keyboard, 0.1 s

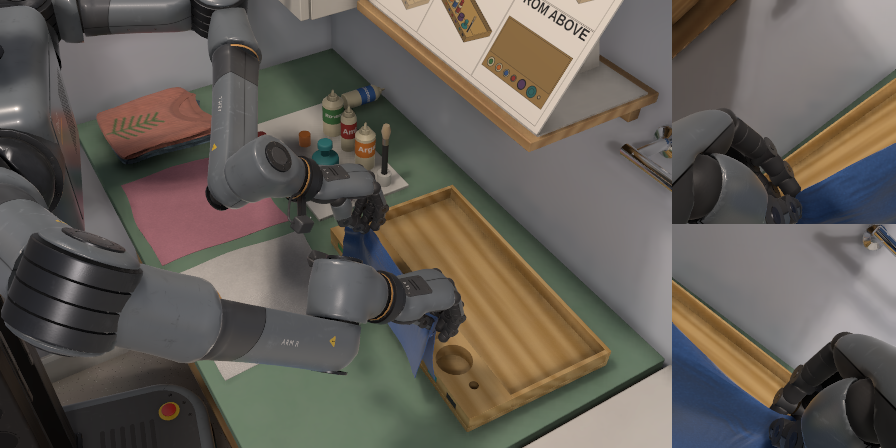R 123 836 679, 21 97 11, 86 -24 45, 0, tips 18 47 120, 24 58 125, 6 57 124, -13 51 121. L 37 810 848, 23 97 12, -85 26 -46, 0, tips 19 -44 121, 25 -59 123, 6 -50 126, -13 -49 121. Camera 991, -1 69 72, 100 1 0

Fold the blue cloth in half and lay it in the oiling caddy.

R> d7 w10 i1 l1 L> d7 w10 i1 l1
